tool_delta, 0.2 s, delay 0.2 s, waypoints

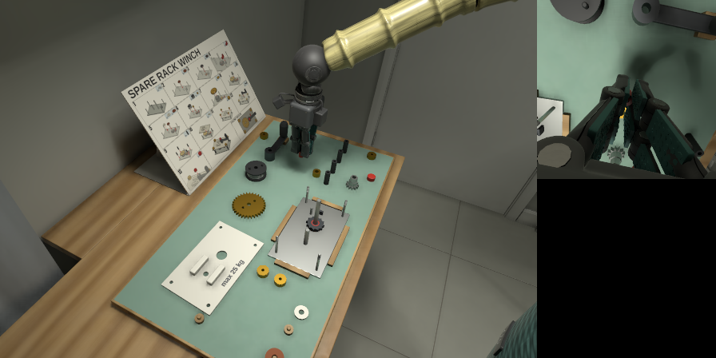R 101 604 757, -1 100 1, 55 0 84, 7. Camera 701, 1 69 72, 100 -2 0

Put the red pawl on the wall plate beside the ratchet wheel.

R443430459500499567494
